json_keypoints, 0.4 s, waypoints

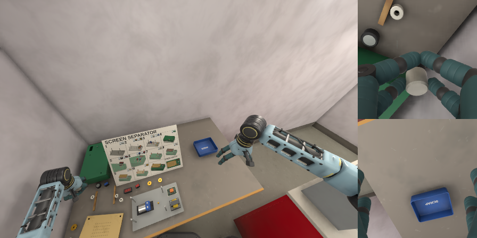R 418 -257 267, 0 0 -100, 0 100 0, 112, tips 19 -66 131, 19 66 131, -19 66 131, -19 -66 131. L 338 532 86, 7 22 -97, -73 67 10, 0, tips 19 9 127, 19 -4 125, -19 -19 131, -19 19 131. Base. Head 0 43. Camera 136 0 791, 73 0 -68, 0 -100 0
{"right": {"points": [418.2, -257.3, 386.9, 418.3, -323.3, 267.0, 418.0, -191.6, 266.8], "thumb": [18.6, -65.9, 131.1], "index": [18.6, 65.8, 131.2], "middle": [-18.6, 65.8, 131.2], "ring": [-18.6, -65.8, 131.2]}, "left": {"points": [329.7, 506.0, 202.6, 330.6, 538.7, 86.7, 345.3, 525.3, 84.7], "thumb": [18.8, 9.3, 126.9], "index": [18.6, -3.7, 125.4], "middle": [-18.6, -19.4, 130.9], "ring": [-18.6, 18.9, 130.6]}, "base": [0.0, 0.0, 0.000], "head": [0.000, 0.751]}

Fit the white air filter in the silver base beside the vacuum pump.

{"right": {"points": [418.1, -257.7, 386.9, 418.2, -323.7, 267.0, 417.9, -192.0, 266.8], "thumb": [18.6, -65.8, 131.2], "index": [18.6, 65.7, 131.2], "middle": [-18.6, 65.7, 131.2], "ring": [-18.6, -65.7, 131.2]}, "left": {"points": [320.6, 462.8, 267.4, 320.5, 494.6, 151.2, 335.2, 481.1, 149.3], "thumb": [18.9, 6.8, 125.7], "index": [18.6, -0.7, 124.0], "middle": [-18.6, 1.3, 122.5], "ring": [-18.6, -1.5, 122.4]}}
